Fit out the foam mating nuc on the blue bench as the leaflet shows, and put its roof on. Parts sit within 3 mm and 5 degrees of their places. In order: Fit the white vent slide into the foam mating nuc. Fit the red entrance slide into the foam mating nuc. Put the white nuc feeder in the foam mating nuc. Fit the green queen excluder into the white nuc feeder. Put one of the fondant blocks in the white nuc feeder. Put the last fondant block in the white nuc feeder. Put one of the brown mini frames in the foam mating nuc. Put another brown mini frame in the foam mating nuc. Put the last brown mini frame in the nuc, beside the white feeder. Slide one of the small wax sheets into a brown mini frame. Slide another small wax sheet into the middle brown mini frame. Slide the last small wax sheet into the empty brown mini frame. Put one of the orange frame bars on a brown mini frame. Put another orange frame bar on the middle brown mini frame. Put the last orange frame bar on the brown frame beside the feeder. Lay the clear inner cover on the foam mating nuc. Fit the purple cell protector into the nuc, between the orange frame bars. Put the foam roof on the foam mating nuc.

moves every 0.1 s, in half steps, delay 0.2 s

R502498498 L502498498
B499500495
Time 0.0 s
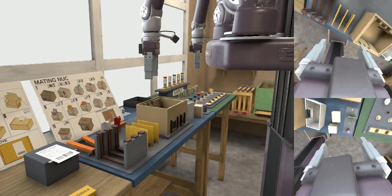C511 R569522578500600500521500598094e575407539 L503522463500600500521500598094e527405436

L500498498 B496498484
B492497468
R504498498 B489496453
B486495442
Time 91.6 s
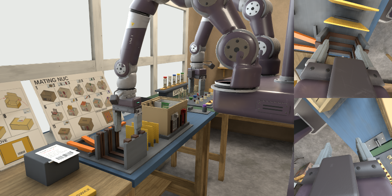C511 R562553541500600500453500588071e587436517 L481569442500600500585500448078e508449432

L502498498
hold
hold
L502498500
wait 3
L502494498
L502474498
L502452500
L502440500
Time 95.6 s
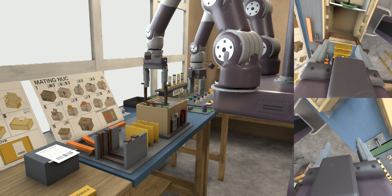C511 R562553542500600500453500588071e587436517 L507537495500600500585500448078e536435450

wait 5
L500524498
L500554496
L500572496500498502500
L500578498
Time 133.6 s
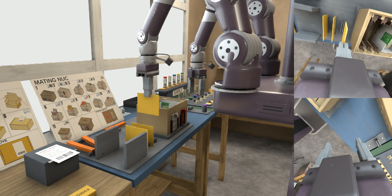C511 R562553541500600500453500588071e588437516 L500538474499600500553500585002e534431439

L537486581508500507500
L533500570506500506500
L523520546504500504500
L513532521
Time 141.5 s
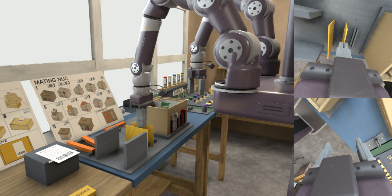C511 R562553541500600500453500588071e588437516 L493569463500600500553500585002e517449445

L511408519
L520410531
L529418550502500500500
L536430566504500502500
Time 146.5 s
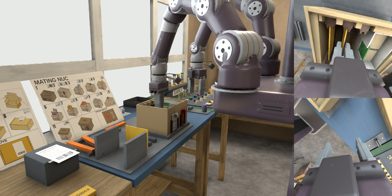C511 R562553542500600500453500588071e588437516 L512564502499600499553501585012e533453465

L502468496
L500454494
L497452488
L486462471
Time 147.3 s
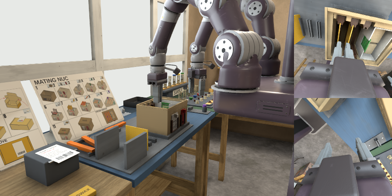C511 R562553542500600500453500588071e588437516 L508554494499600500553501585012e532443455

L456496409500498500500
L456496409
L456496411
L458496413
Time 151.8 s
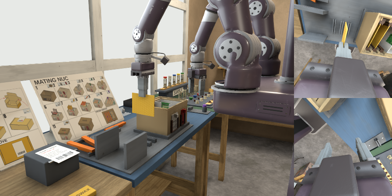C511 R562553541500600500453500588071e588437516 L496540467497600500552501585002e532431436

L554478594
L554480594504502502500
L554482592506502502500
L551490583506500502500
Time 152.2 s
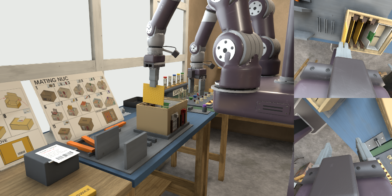C511 R562553541500600500453500588071e588437516 L507534488495600502552501585002e539431444

L543506571
L527530546
L513546521502500500500
L506534506
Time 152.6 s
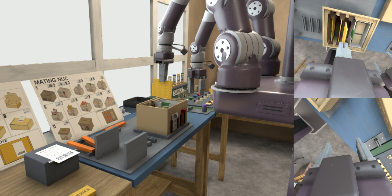C511 R562553542500600500453500588071e588437516 L517533507493600504552501585002e543436455

hold
hold
hold
hold
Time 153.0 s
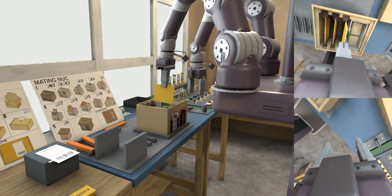C511 R562553542500600500453500588071e588437516 L518539509493600504552500585002e543438457

hold
L498504498500500502500
L496508498
L498508498
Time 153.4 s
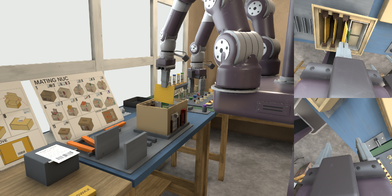C511 R562553542500600500453500588071e588437516 L518539509492600504552500585002e543439457

L500506498
L500506498
L500508498
L502508496
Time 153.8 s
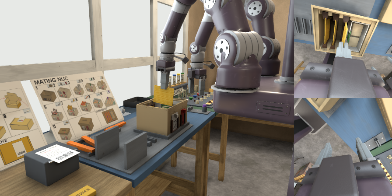C511 R562553542500600500453500588071e588437516 L518541509492600504552501585002e543439458

L504508494
L502508496498502498500
L498508500496502494500
L494510504495500490500
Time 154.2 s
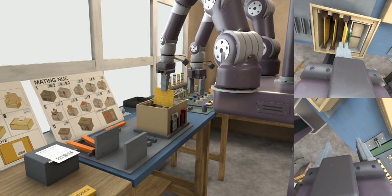C511 R562553542500600500453500588071e588437516 L518544509493600504553501585002e542441459

L492512503495500490500
L494506502496500494500
hold
L502498496
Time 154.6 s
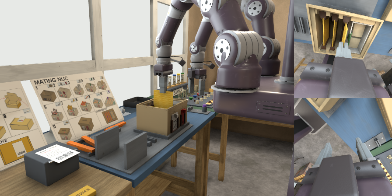C511 R562553542500600500453500588071e588437516 L517546510499600500553501585002e539444462

hold
hold
hold
hold
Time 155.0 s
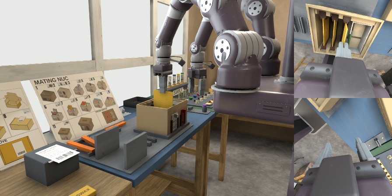C511 R562553541500600500453500588071e588437516 L517546510499600500553501585002e539444462

L500498496
L500498496
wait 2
L500516498
L500536498
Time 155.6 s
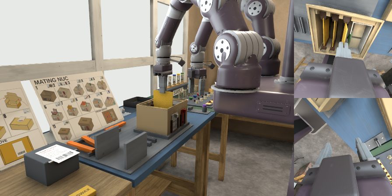C511 R562553542500600500453500588071e588437516 L517546510499600500553501585002e539444462

L500550498
L500554498
L500554496
L500548496
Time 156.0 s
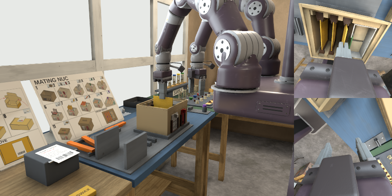C511 R562553542500600500453500588071e588437516 L517556510499600499553501585002e537450466

L500532496
L500518498
hold
hold
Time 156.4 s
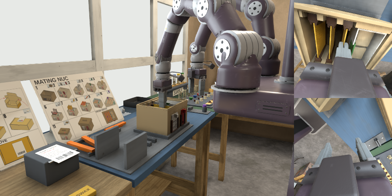C511 R562553542500600500453500588071e588437516 L517564510499600500553501585002e536455468

hold
L500500498500500500510
hold
hold
hold
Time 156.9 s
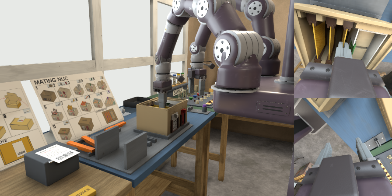C511 R562553542500600500453500588071e588437516 L517564510499600499553501585012e536455469

L502486498
L502464498
L496448494
L491438489
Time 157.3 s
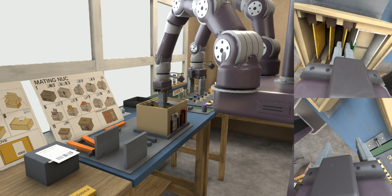C511 R562553542500600500453500588071e588437516 L517563510499600500553501585012e536454468

L474450476
L450474461
L433496446500500500540
L422504439500500500540
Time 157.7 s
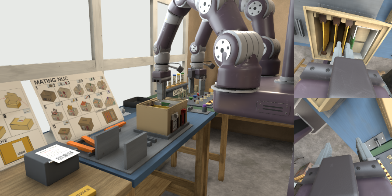C511 R562553542500600500453500588071e588437516 L514552508499600500553501585012e536447463

L418508434500500500540
L416510432500500502513
L416512432
L416512434
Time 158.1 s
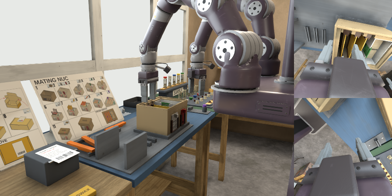C511 R562553542500600500453500588071e588437516 L496553494500600500553500585060e525446454

L416510434
L416508434
L416510432
L416510432500498500500
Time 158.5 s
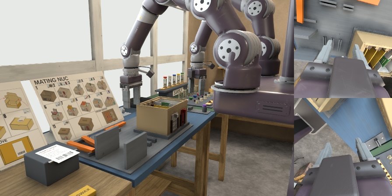C511 R562553541500600500453500588071e588437516 L480555481500600500553500585060e517449449

L416510434
L416510434
L416512434
L416510434
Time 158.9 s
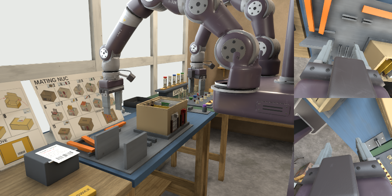C511 R562553541500600500453500588071e588436516 L462557467501600501552499585060e506454441

L422514437
L426518441
L443528454
L468544474
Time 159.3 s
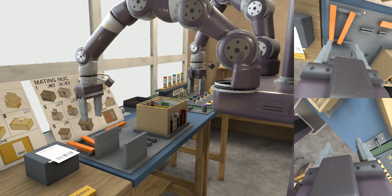C511 R562553541500600500453500588071e588436516 L444560453501600500552499585060e496462434

L485542489
hold
L502502500
L504498500
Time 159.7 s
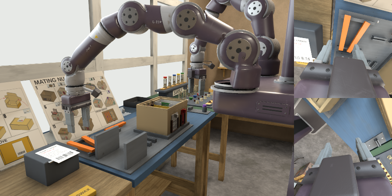C511 R561553541500600500453500588071e588436516 L435568446501600500552499585060e490472430

hold
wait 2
L502498502
hold
hold
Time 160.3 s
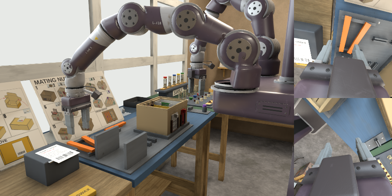C511 R561553541500600500453500588071e588436516 L435569446500600500552500585060e490473430

hold
L504516500500500500478
L504534502
L504542504
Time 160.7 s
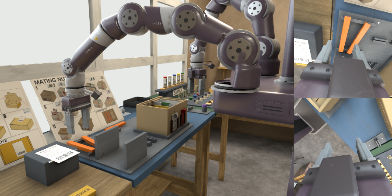C511 R562553541500600500453500588071e588436516 L435570447500600500552500585050e490474431

L502542502
L502540500
L502536500
L502528500
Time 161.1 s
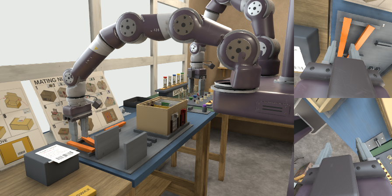C511 R561553541500600500453500588071e588436516 L435579447501600500552500585038e488481432

L504522498
L504512498
hold
hold
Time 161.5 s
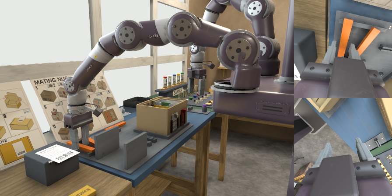C511 R562553541500600500453500588071e588436516 L436585447500600500552500585038e488485432

L500496500500500502462
hold
L502498500
hold
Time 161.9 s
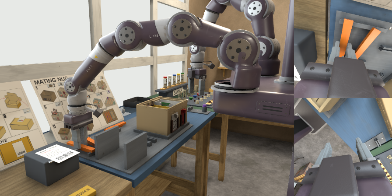C511 R562553541500600500453500588071e588436516 L435585447500600500552500585019e488485432

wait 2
L502474500
L504448500
L512420505
L523406512
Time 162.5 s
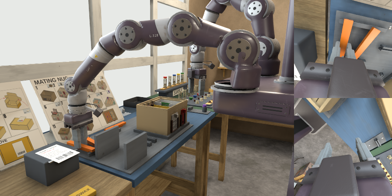C511 R561553541500600500453500588071e588437516 L435583448499600500552500585019e488483432

L546412527
L569432543
L585454554
L592470558
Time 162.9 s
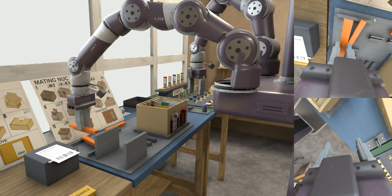C511 R562553541500600500453500588071e588436516 L440566450499600500552501585019e494467433

L594480558
L594482558
L594482558
L596480558
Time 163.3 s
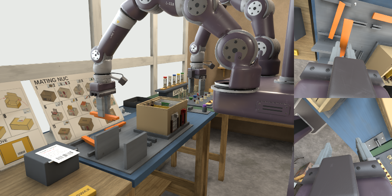C511 R562553541500600500453500588071e588437516 L461558464498600500552501585019e508452441

L596480558
L596482558
L596482560
L594482558
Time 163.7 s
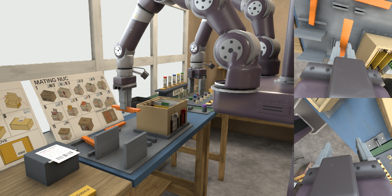C511 R562553541500600500453500588071e588437516 L479554476498600500552501585019e517447446

L593484556
L587486552
L564496536
L539504521
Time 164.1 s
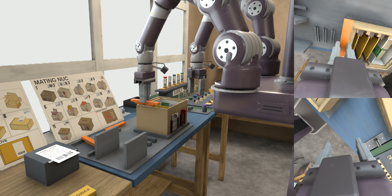C511 R562553541500600500453500588071e588437516 L498551489498600500552501585019e529443452

L517506509
L506502502
hold
hold
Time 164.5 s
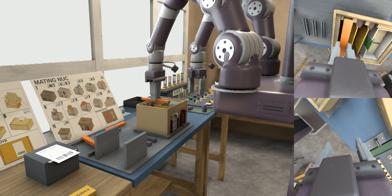C511 R562553542500600500453500588071e588437516 L508551495499600500552500585019e533443455

hold
hold
hold
L500498496
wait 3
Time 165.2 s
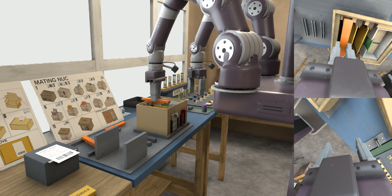C511 R562553542500600500453500588071e588437516 L508551495499600500552500585019e533443455

L500510498
L500520498
L500524498
L502522498
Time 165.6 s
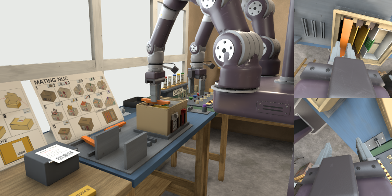C511 R562553541500600500453500588071e588437516 L508553494499600500552500585019e533443455

L502516496
L502510496
L500506498
hold
